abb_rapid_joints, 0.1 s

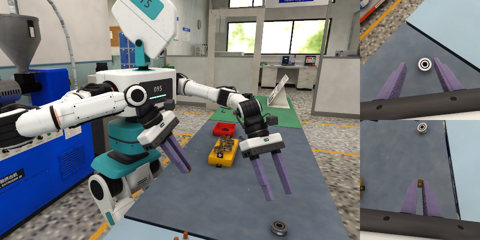R joints 80 72 -69 134 -97 70 -117, 426 -192 159, 42 34 -84, 8 -94 -34, 12. L joints 83 0 -79 57 -119 65 32, 675 -80 107, 51 -26 -82, -45 -89 0, 64. Torso joints 306. Base. Camera 803 -723 497, -58 77 -28, 80 60 0
T_ROB_R: MoveAbsJ [80.5,72.3,-68.9,134.3,-96.6,70.3,-116.9], vmax, fine, tool0;
T_ROB_R: g_MoveTo 12.0;
T_ROB_L: MoveAbsJ [83.0,0.2,-79.1,57.0,-119.4,64.8,31.8], vmax, fine, tool0;
T_ROB_L: g_MoveTo 64.3;
Set_torso [305.9];
Set_base [0.0,0.0,0.0];

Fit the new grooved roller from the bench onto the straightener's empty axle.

T_ROB_R: g_MoveTo 0.0;
T_ROB_L: MoveAbsJ [82.3,-0.3,-79.5,56.2,-119.9,63.9,31.9], vmax, fine, tool0;
Set_base [0.1,0.0,0.0];
